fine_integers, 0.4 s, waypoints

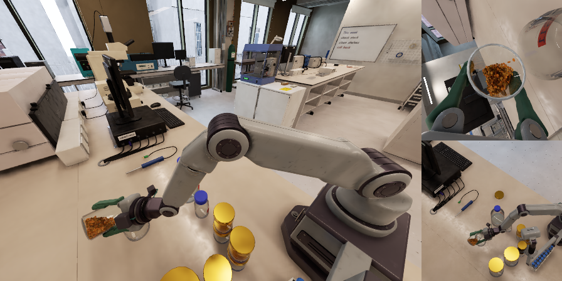R 419 522 1067, 58 73 -36, -57 5 -82, 69. Camera 70 406 1484, 65 -50 -57, -61 -79 0
41909,52244,106686,-16203,10756,-1141,6891

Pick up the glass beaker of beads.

42092,51947,106801,-15422,11300,-572,5497
